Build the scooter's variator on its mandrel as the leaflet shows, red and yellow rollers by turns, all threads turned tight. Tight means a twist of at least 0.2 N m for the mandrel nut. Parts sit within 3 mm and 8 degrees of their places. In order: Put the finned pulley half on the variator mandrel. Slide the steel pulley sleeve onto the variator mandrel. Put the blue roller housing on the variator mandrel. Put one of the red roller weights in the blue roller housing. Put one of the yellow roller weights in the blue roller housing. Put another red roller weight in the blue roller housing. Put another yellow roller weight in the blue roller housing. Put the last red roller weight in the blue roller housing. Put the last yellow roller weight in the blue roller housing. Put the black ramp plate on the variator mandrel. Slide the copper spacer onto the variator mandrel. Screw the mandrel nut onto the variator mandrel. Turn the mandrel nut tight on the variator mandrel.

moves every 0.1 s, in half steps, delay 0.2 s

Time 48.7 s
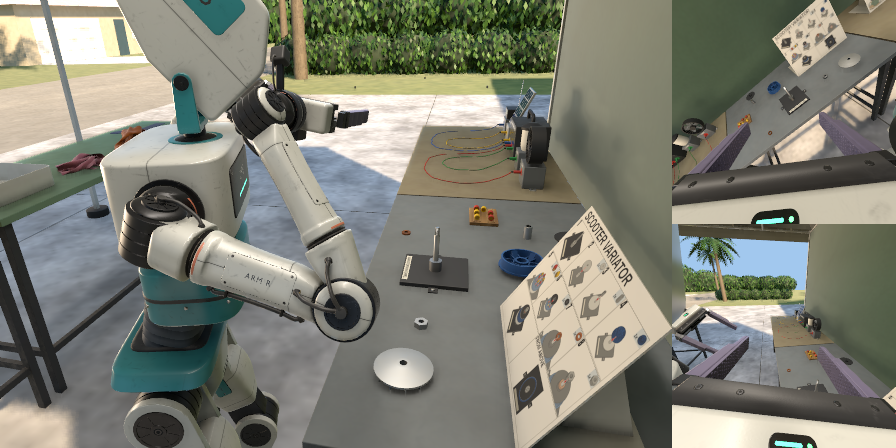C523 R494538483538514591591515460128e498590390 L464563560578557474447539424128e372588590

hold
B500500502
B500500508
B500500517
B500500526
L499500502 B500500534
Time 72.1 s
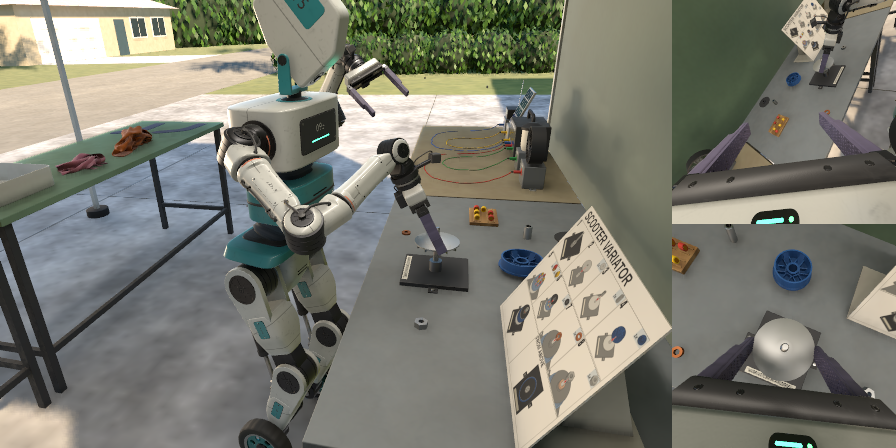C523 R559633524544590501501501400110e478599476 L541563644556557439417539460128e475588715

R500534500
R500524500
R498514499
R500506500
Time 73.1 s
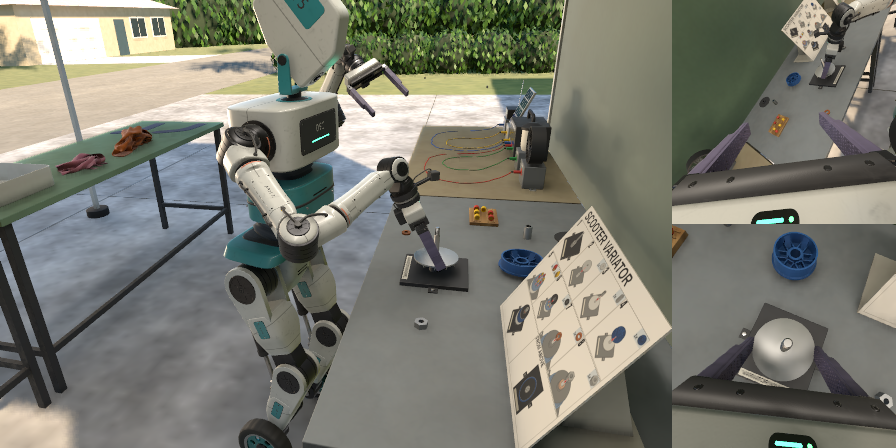C523 R559643524544590501501501400110e474604476 L541563644556557439417539460128e475588715

hold
hold
R500476500 L523510491499496504460
R500448500500504500500 L547522483501492510460
R500428500501510503500 L568534473501490513460
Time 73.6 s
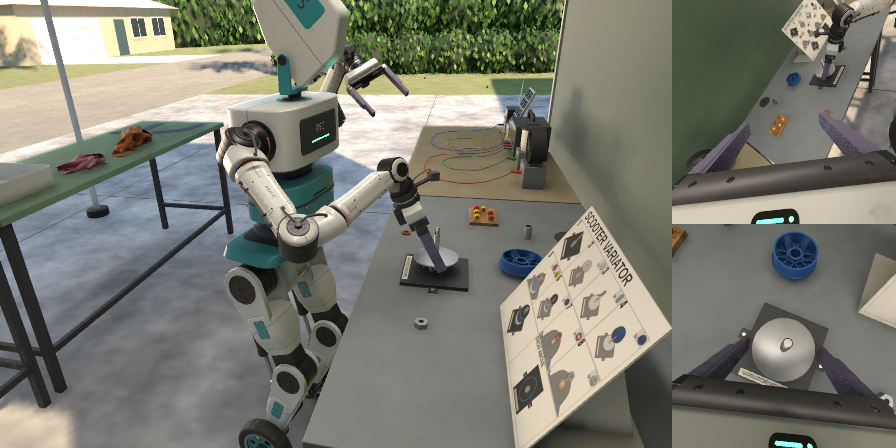C523 R559643524544590501501501400126e474604476 L541563644556556439417539460128e475588715

R499418497501516503500 L581540468502488516460
R496414492501520503500 L587542459502486516460
R488420485501522503500e523434491 L588542455502484516462
R470440458501522503500e487420462 L585544451502484516500e597450499
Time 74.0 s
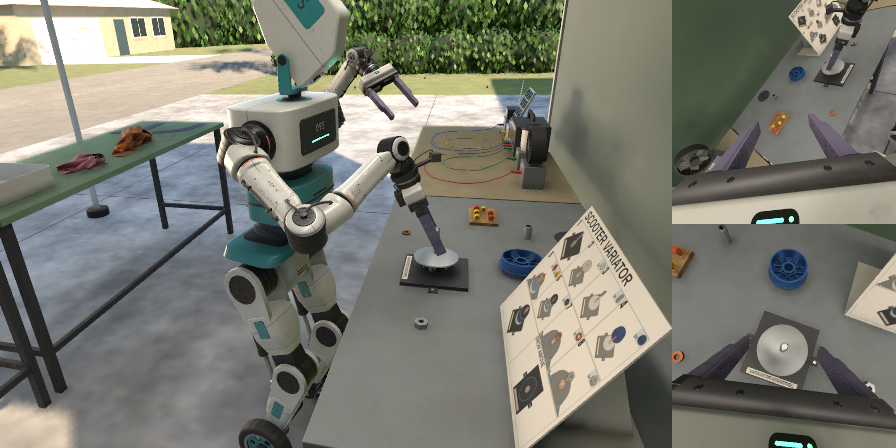C523 R558629523543590498494501400126e480598477 L554570639554562443416531454082e481579718

R449462432501522503500e450428445 L585544448500484514500e610464489
R436480416502524504500e430458446 L583542444500482514500
R432490411501526503500 L579544442502482516500
R432494411501526503500 L577544438503482514500
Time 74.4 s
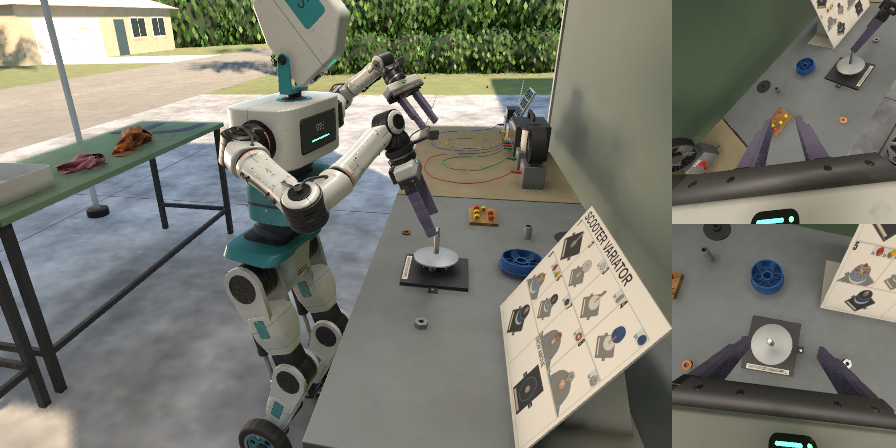C523 R552615515541591491477501403126e477583470 L573580629551570450419521445044e502568718

R432494411499524502500 L575544437501482513500
R432494411499524502500 L572544435501480513500
R432492411499526502500 L571544432503480514500
R432492414499526502500 L571542432503482514500
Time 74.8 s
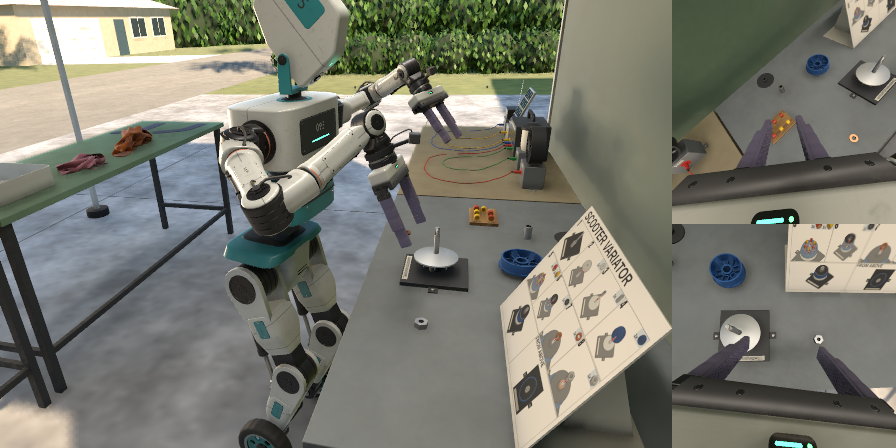C523 R537613495538591484459501409126e459581461 L590589616549576457424512436044e529567708

R436494416499524502500 L571544432504482512500
R442494425497520501500 L571544432502480511500e571514408
R451494436498518499500 L571544432502480511500e560506410
R461496450498514499500e447486501 L571542432502480511500e551506402
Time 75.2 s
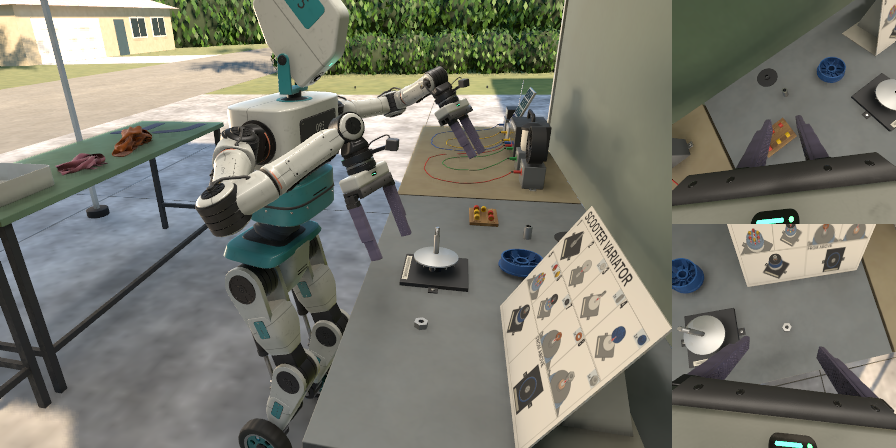C523 R523612476534591477443501418126e440578457 L606599602545582465433505426044e550572690

R471498461499510502500e458486501 L570542434503480509500
R482498476500508500500 L568548434503480509500
R489500488 L565556438503480509500
R496498495 L556568448503486507500
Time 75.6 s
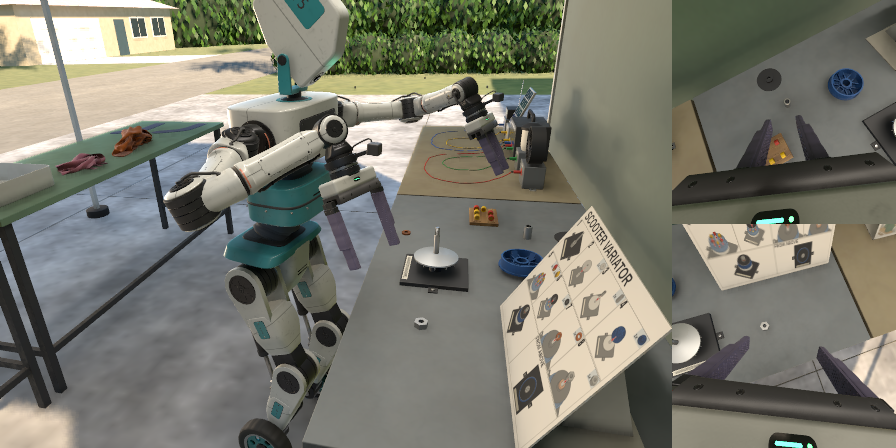C523 R514611465532591472434500425126e427575457 L621608587541587473444501417044e562573669

L542580463501490503500
L526580479
L515572488
L508560496
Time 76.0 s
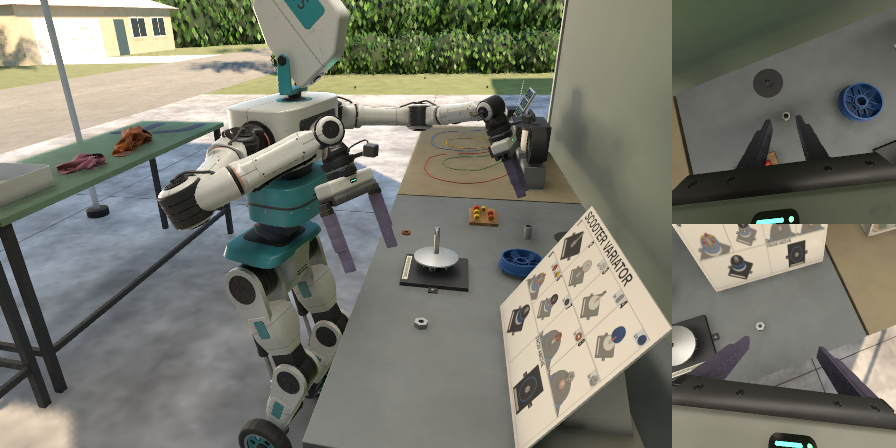C523 R513610463532591472433500426126e425575457 L633623576538590480453500412044e566577651

L504544498
L503526499
L500516500
hold
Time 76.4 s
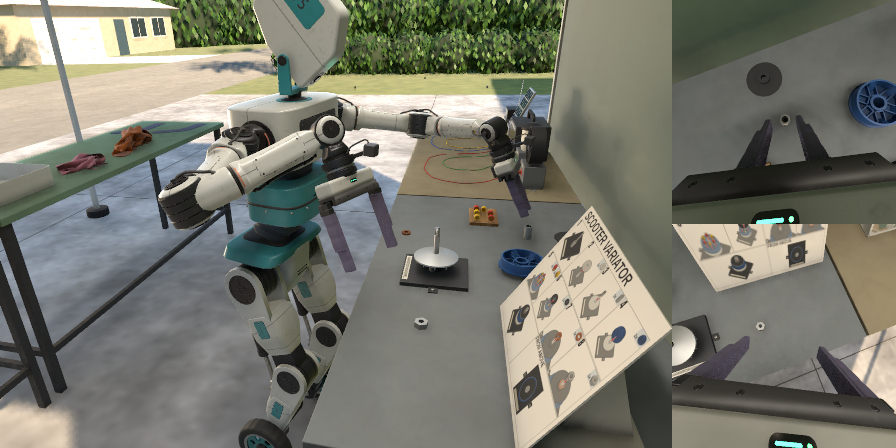C523 R513610463531591472433500426126e425575457 L635636575539590480454500411044e565583649

hold
hold
hold
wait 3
L504518498
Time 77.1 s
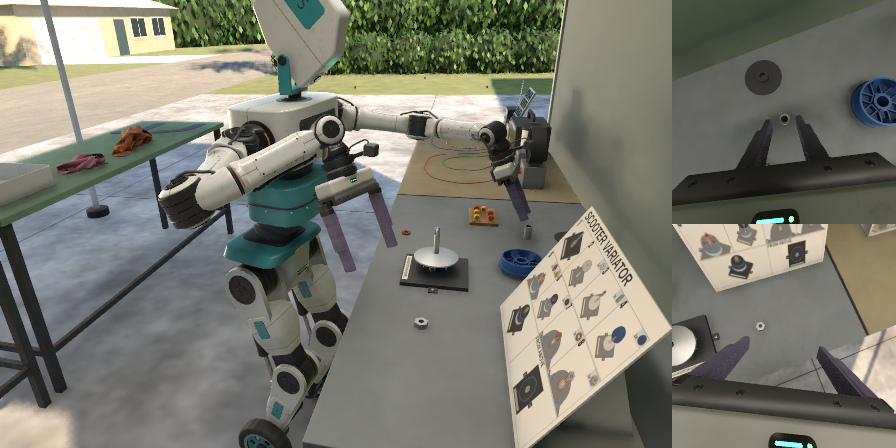C523 R513610463531591472433500426126e425575457 L635638575539590480454500411044e565584649

L506536494
L507542493
L506536494
L503530495
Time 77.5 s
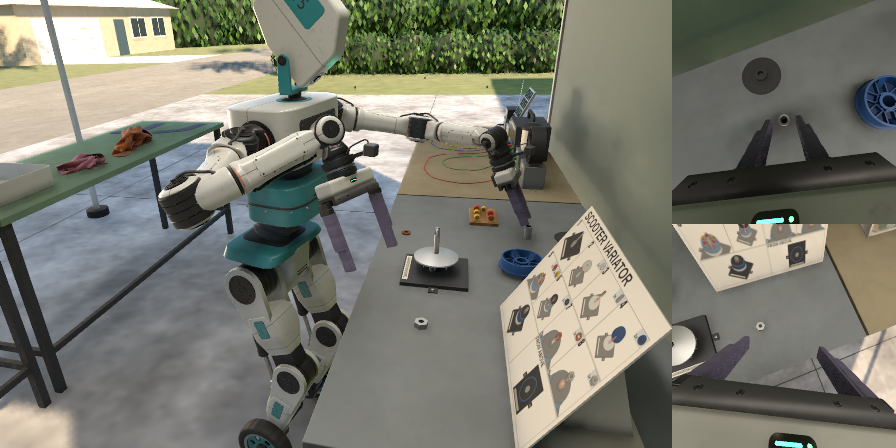C523 R513610463531591472433500426126e425575457 L636643574539590480454500411044e565585648

L504526498
L504516498
L503510499500500500460
L500504500500500500460
